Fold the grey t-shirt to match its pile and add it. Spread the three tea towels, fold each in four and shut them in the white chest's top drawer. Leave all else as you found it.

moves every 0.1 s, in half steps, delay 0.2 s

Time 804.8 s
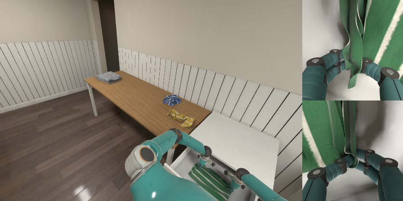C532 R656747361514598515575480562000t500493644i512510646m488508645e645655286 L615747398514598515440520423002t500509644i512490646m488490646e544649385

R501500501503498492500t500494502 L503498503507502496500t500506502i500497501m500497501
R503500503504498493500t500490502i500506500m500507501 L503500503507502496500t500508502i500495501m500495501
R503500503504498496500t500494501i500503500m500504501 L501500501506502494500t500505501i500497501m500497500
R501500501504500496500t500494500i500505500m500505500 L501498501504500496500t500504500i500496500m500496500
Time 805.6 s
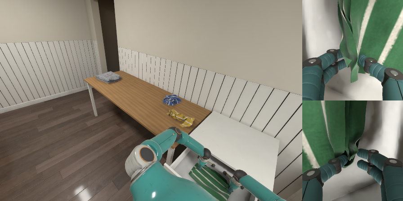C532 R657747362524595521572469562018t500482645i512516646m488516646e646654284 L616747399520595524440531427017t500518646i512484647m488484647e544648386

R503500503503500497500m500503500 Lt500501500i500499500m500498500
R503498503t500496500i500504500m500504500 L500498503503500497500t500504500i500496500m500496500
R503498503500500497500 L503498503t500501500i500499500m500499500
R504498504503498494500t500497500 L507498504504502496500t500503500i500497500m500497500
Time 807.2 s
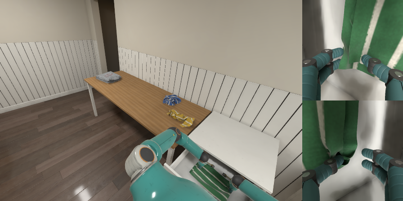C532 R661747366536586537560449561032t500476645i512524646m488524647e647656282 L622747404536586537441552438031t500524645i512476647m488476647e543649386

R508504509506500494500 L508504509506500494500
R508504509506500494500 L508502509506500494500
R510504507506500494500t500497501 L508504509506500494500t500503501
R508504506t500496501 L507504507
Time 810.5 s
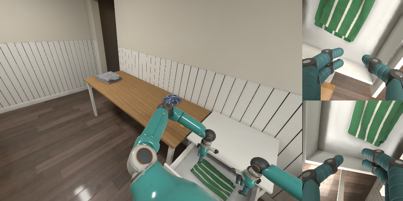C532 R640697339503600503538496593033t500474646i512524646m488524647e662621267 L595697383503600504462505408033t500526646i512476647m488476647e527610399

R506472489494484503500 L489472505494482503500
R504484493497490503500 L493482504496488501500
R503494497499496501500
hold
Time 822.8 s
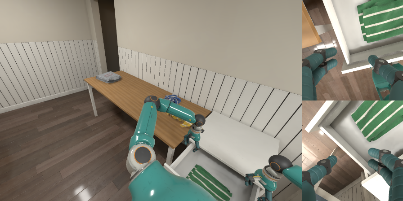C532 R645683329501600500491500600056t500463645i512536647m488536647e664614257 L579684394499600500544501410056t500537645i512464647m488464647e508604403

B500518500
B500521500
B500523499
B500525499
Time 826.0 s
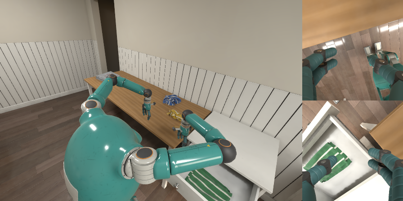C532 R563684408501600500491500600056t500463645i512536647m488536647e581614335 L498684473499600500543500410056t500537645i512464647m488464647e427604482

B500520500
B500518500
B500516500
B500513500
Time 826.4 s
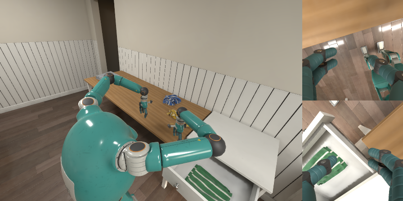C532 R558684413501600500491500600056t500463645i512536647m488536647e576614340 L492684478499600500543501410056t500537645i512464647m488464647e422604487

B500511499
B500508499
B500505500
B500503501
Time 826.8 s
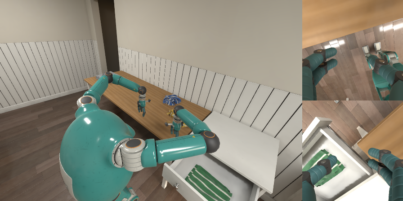C532 R553683417501600500491500600056t500463645i512536647m488536647e571614345 L488684482499600500543500410056t500537645i512464647m488464647e417604492

B504503500
B512507500
B523514500
B535522501
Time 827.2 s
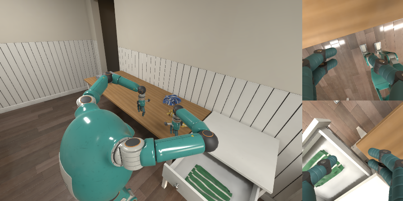C532 R553683419501600500491500600056t500463645i512536647m488536647e571614348 L488683484499600501543501410056t500537645i512464647m488464647e417604495

B544528501
B550532501
B552533500
B552532500
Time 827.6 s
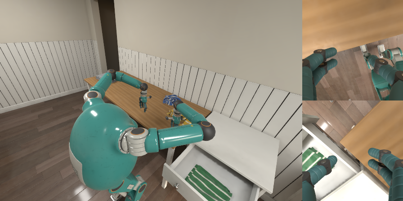C532 R557684437501600500491500600056t500463645i512536647m488536647e574614362 L491684502499600500543501410056t500537645i512464647m488464647e420604509

B549530501
B543526501
B534521500
B523515500
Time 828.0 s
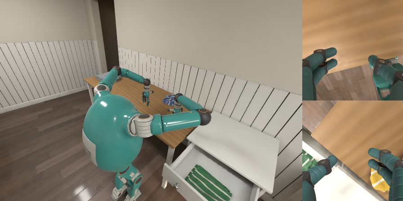C532 R562684463501600500491500600056t500463645i512536647m488536647e580614388 L497684528499600500543500410056t500537645i512464647m488464647e425604535

B512508500
hold
hold
hold
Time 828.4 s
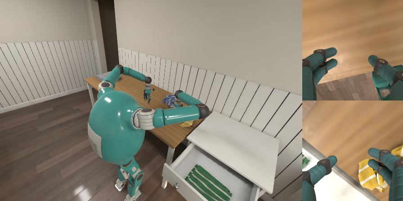C532 R564684474501600500491501600056t500463645i512536647m488536647e583614401 L499684539499600500543500410056t500537645i512464647m488464647e428604548

hold
hold
hold
hold
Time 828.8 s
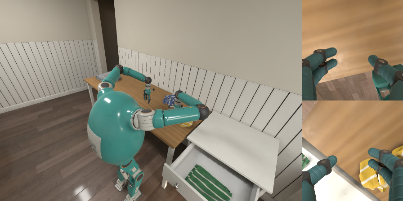C532 R564684473501600500491500600056t500463645i512536647m488536647e583614401 L499684538499600500543501410056t500537645i512464647m488464647e428604547

hold
E500490
E500467
E500440
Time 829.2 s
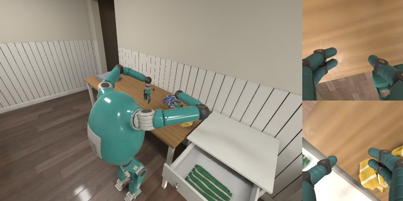C532 R564683473501600500491500600056t500463645i512536647m488536647e583614401 L499684538499600500543501410056t500537645i512464647m488464647e428604547

E500425
E500433
hold
hold
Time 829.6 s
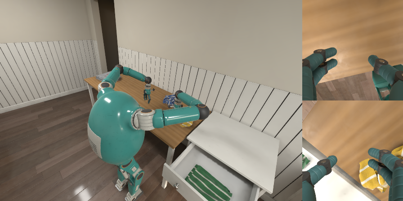C532 R564683473501600500491500600056t500463645i512536647m488536647e583614401 L499684538499600500543501410056t500537645i512464647m488464647e428604547

hold
hold
hold
hold
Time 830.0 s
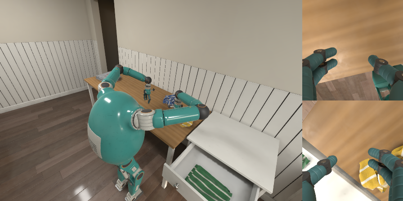C532 R564684473501600500491500600056t500463645i512536647m488536647e583614401 L499684538499600500543501410056t500537645i512464647m488464647e428604547

hold
R506498503500508500500
R514500506500518500500
R520502509500524500500
R522506509500530500500i500499499m500499499
R525508509501536499500t500501500
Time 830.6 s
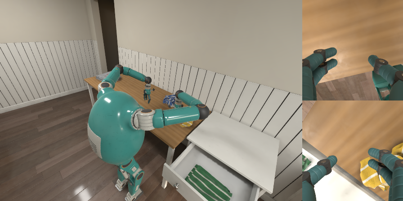C532 R566683474501600500500500600056t500463645i512536647m488536647e582614401 L499684538499600500543501410056t500537645i512464647m488464647e428604547

R527510510501538499500i500499500
R525512512500538500500t500504500i500497500m500497500
R525512512500538500500t500500501i500500501m500500501
R525512512500538500500t500503500i500497500m500497500
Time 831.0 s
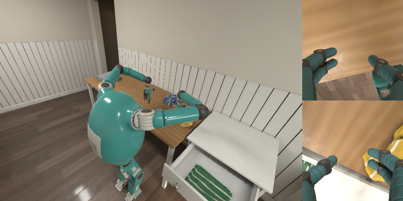C532 R572685476501600500526500597054t500464645i512535646m488535646e582616403 L499684538499600500543501410056t500537645i512464647m488464647e428604547

R525512512503538500500t500500501i500501500m500499500
R522512512503538500500t500501500i500500499
R521512513500538500500e497502514
R521514513500538500500
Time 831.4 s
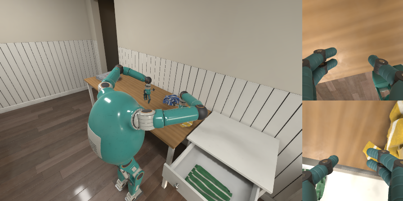C532 R577688479500600500553500585050t500466646i512533647m488533647e582618404 L499684538499600500543501410056t500537645i512464647m488464647e428604547

R520514512500538500500i500499501
R518516510500538500500
R517516512501538499500t500501500i500500501
R517518512501538499500i500499500
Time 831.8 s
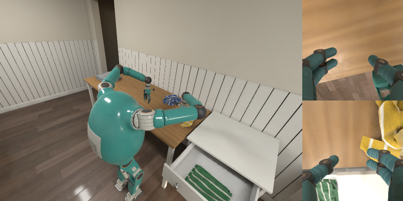C532 R581691481500600500575500566050t500466646i512533647m488533647e581619408 L499684538499600500543501410056t500537645i512464647m488464647e428604547

R517518512500538500500
R517520512500538500500m500499500
R515520510501538499500
R514522512501538499500
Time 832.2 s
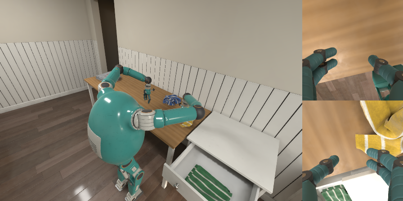C532 R585695484500600500591500542049t500467646i512532647m488533647e581622410 L499684538499600500543501410056t500537645i512464647m488464647e428604547

R514522512500538500500t500501500i500499500e494506517
R513524510500538500500m500499500
R513522510500538500500
R511522509500534500500
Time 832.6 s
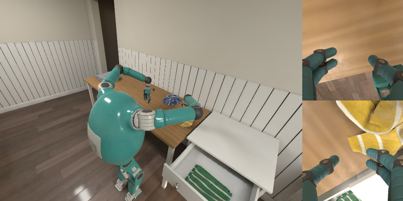C532 R588700486500600500599500514048t500467646i512532647m488532647e579624414 L499684538499600500543501410056t500537645i512464647m488464647e428604547

R510520507501530499500i500499500m500499500
R507516504501524499500
R504510504500516500500
R501504504500508500500
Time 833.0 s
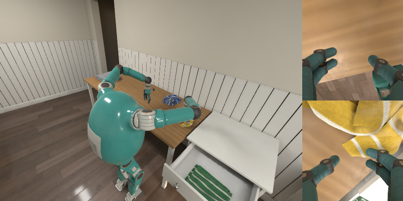C532 R590704488500600500599500490047t500468646i512531647m488531647e579627416 L499684538499600500543501410056t500537645i512464647m488464647e428604547

hold
hold
hold
hold
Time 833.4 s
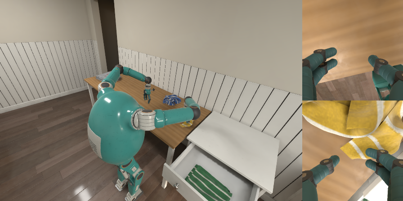C532 R591705489500600500599500484047t500468646i512531647m488531647e578628417 L499684538499600500543501410056t500537645i512464647m488464647e428604547

hold
R499502499
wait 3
R500508500
R500516500
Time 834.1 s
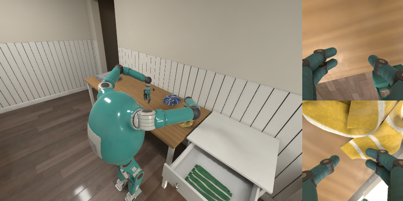C532 R591706489500600500599500484047t500468646i512531647m488531647e578628416 L499684538499600500543501410056t500537645i512464647m488464647e428604547

R500526500
R501532499
R501536499
R500534500
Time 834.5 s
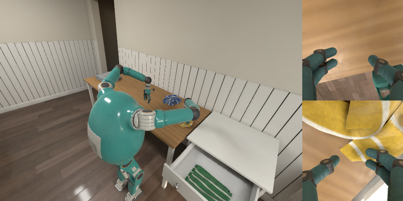C532 R591710489500600500599500484047t500468646i512531647m488531647e578630417 L499684538499600500543501410056t500537645i512464647m488464647e428604547

R499528501
R500518500
hold
hold
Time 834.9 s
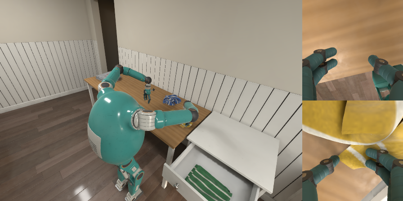C532 R591717489500600500599500484047t500468646i512531647m488531647e577634418 L499684538499600500543501410056t500537645i512464647m488464647e428604547

R500502500
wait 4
R500504500
hold
hold
hold
R500506500
Ri500501500m500501501
hold
hold
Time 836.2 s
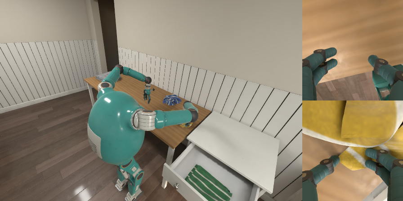C532 R591717489501600500599499484046t500468646i512531647m488530646e577635418 L498684538499600500543501410056t500537645i512464647m488464647e428604547

Ri500501500
R499504499t500502499i500499499m500499500
Rt500507498i500496499m500496499
Rt500502500i500499500m500499500
Rt500506499i500496500m500495500
Rt500509498i500492499m500491499
R500506500t500510498
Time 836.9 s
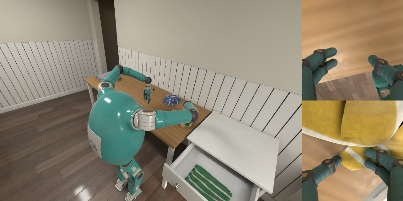C532 R591717488501600500599499484040t500472645i512529646m488529646e577635418 L499684538499600500543501410056t500537645i512464647m488464647e428604547

Rt500509498i500492499m500491499
Rt500504500m500495500
Rt500502500i500496500m500496500
R497504500t500500501
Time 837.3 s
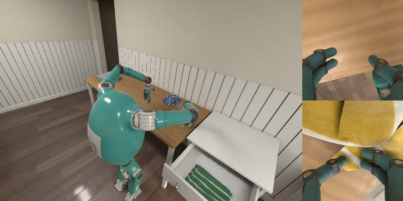C532 R591717488501600500599499484021t500482643i512521645m488520645e577635418 L499684538499600500543501410056t500537645i512464647m488464647e428604547

Rt500499501i500500501m500500501
Rt500498501
R500506500t500498501
Rt500498501i500501501m500501501
Rt500498501
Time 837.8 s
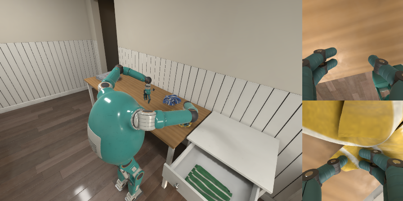C532 R591717488501600500599499484020t500482644i512519645m488518645e577635418 L498684538499600500543501410056t500537645i512464647m488464647e428604547

Rt500498501i500502501m500503501
R497506500t500499501i500501501
Rt500504499i500498500m500499500
R500506500t500508498i500494499m500495500
Rt500508497m500494499
Rt500508497i500493498m500493499
R497504500t500506498i500494498m500494499
Rt500505499i500495499
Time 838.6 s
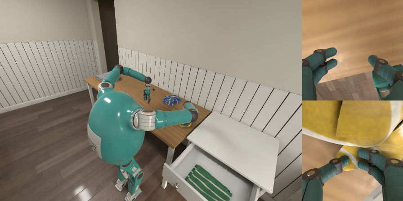C532 R591717489501600500599499484011t500487643i512515645m488515645e577635418 L498684538499600500543501410056t500537645i512464647m488464647e428604547

Rt500504499i500495499m500496499
R500504500m500497500
R500506500t500501500i500498500
Rt500498502i500501502m500501502
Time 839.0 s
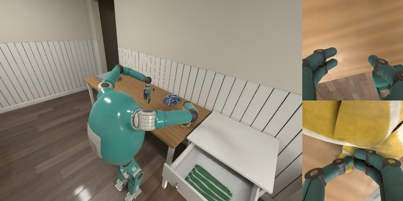C532 R591718489500600500599500484000t500493641i512509643m488509643e577635418 L499684538499600500543501410056t500537645i512464647m488464647e428604547

Rt500497503i500502502m500503502 L500502500
Rt500496503i500503502
Rm500503502
hold
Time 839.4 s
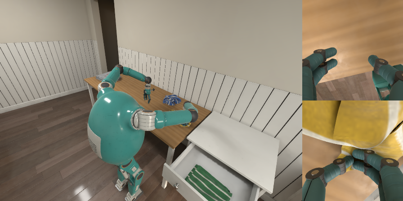C532 R591718489500600501599500484000t500492643i512508644m488508644e577635418 L498684538499600500543501410056t500537645i512464647m488464647e428604547

hold
Rt500501500i500500501m500501501
Rt500505498i500497499m500498500
R500504500t500508496i500495498m500495499
Ri500495498
R499504499t500505498i500496499m500496499
hold
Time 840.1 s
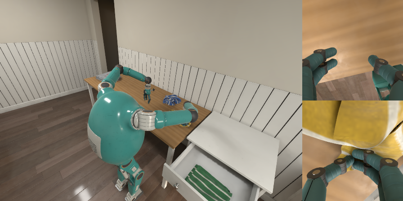C532 R591718489500600500599500484000t500496641i512506644m488506643e577635418 L499684538499600500543501410056t500537645i512464647m488464647e428604547

hold
R500504500i500496499m500497500
Rt500504499
hold
Ri500496499
R500496500t500505498i500495498m500496499 L500496500
R497488500
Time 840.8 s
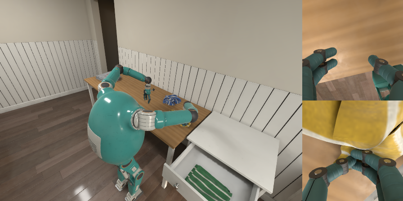C532 R591718489500600501599500484000t500498642i512505644m488504644e577635418 L498684538499600500543501410056t500537645i512464647m488464647e428604547

R494476500
R491462503i500495498 L500500500
R491452503t500505498m500495498
R490452504
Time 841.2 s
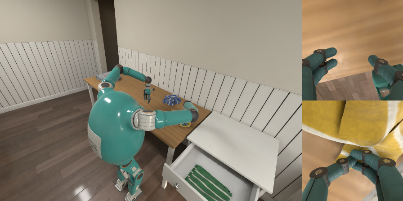C532 R590714489500600500599500484000t500498642i512504644m488504644e578632417 L499683538499600500543501410056t500537645i512464647m488464647e428603547

R494470503
R499488501i500494498
hold
R500500500 L500500500
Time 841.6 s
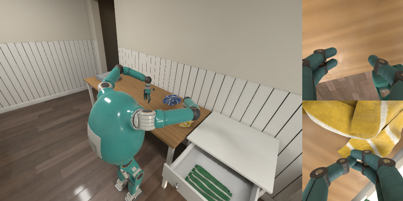C532 R588706489500600501599500484000t500498642i512504644m488504644e578629416 L499683538499600500543501410056t500537645i512464647m488464647e428603547

R500500500500498500500t500504498i500496498m500496498
R501498501501496499500t500498500i500501500m500500501
R501498501500494497500t500489503i500508502m500508502
R501502501499492499500i500506502m500507502
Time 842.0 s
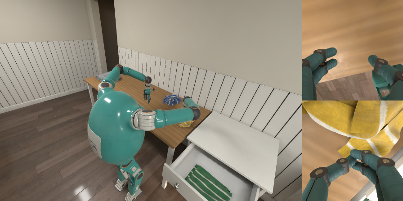C532 R588705489501600501599500486000t500497642i512505645m488504645e578629416 L499683538499600500543501410056t500537645i512464647m488464647e428603547

R500506500500492500500t500486503i500511502m500512502
R500506500500490500500t500494501i500505500m500505500
R501504501500490497500t500492500i500509500m500508500
R501504501500490497500t500497500i500504500m500503500
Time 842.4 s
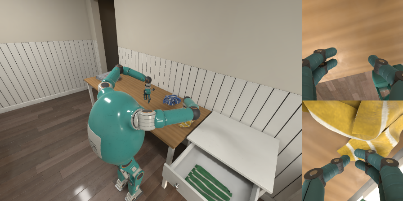C532 R589706489501600501600499491011t500485645i512513647m488513647e578629416 L498683538499600500543501410056t500537645i512464647m488464647e428603547

R501504501499490499500t500492500i500508500m500508500
R501504501499490499500t500496500i500504500m500504500
R501504501500488497500t500492500i500508500m500509500
R501504501500488497500t500496500i500504500m500504500
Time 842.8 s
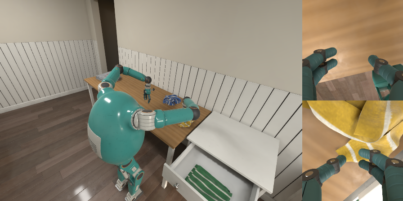C532 R589707490503600500600497500026t500477645i512521647m488520646e578629417 L498683538499600500543501410056t500537645i512464647m488464647e428603547

R500506500500490500500t500492500i500508500m500509500
R500504500500492500500t500497500i500503500m500503500
R500502500500494500500t500493500i500507500m500507500
R501502501499494499500
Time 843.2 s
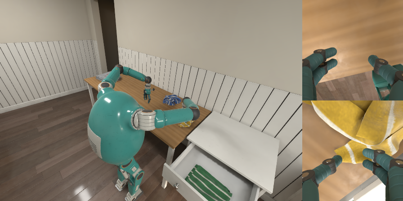C532 R589708490504600501600496507041t500470645i512528647m488528647e578630417 L498683538499600500543501410056t500537645i512464647m488464647e428603547

hold
Rt500499500
Ri500501500
hold
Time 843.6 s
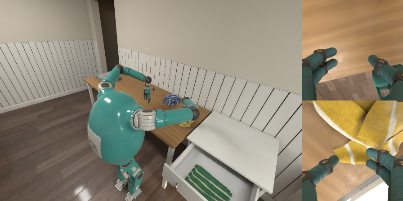C532 R589708490505600500599495510050t500466645i512533647m488533647e578630418 L499683538499600500543501410056t500537645i512464647m488464647e428603547

hold
R499508501
R497518500
R499526499
R500528500
R500528500501500501500
R499528499
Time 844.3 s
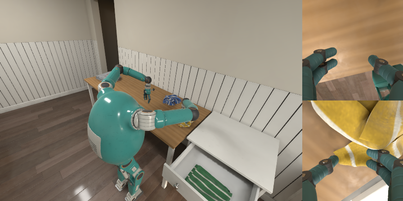C532 R589712490505600500599495510050t500466645i512533647m488533647e577633418 L498683538499600500543501410056t500537645i512464647m488464647e428603547

R500520500
hold
R500502500
hold
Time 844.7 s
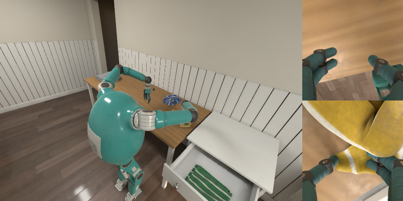C532 R589717490504600501599496510050t500466645i512533647m488533647e576635418 L499683538499600500543501410056t500537645i512464647m488464647e428603547

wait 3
R500504500
R500506500
R500508500
hold
Ri500501500
hold
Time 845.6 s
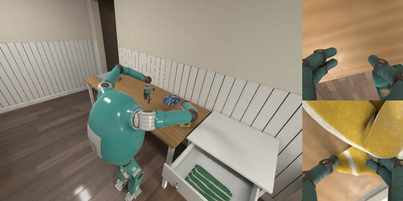C532 R589717490504600501599496510050t500466645i512533647m488533647e576636418 L498683538499600500543501410056t500537645i512464647m488464647e428604547

hold
hold
Rt500499501
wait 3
Rt500506499i500496499m500496499
Rt500511498i500492499m500492499
Rt500514496i500489498m500489498
Rt500512497i500490498m500490498
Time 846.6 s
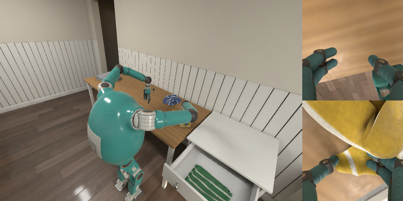C532 R589717490503600501599496510043t500470645i512531646m488529646e576636419 L498683538499600500543501410056t500537645i512464647m488464647e428604547

Rt500508499i500492499m500493499
R499504499t500502501i500496501m500497500
R499506499t500499502m500499501
hold
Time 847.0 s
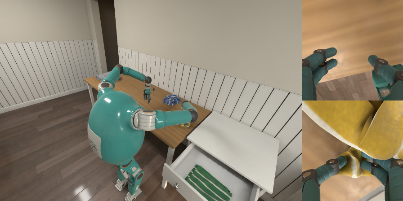C532 R589718490504600501599496510022t500482642i512522644m488520644e576636419 L499683538499600500543501410056t500537645i512464647m488464647e428604547

R499508499t500498501
R499510499t500497501i500500501m500501501
Rt500496502i500501501m500502501
Rt500493502i500503501m500505501
R499508499t500492502i500504501m500506501
Rt500491502i500505502m500506501
Rt500491502i500505502m500505501
Rt500493503i500503502m500502501
